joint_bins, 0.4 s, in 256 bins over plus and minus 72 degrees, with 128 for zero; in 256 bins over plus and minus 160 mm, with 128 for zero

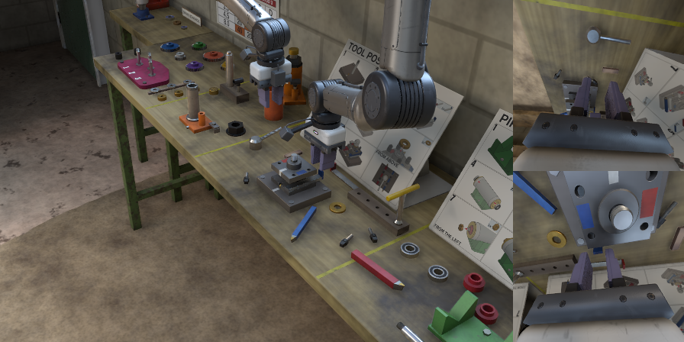R joints -12 17 -68 92 -4 -72 74, 72 -33 83, -1 0 -100, 6 100 0, 24. L joints 6 46 -93 118 4 -72 -6, 69 180 163, 0 0 -100, 99 -11 0, 26. Torso joints 710. Base. Camera -717 -904 818, 47 69 -55, 82 -57 -1

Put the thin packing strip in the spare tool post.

127 130 129 136 128 122 127 66 128 128 128 128 128 128 128 72 128 128 128 128
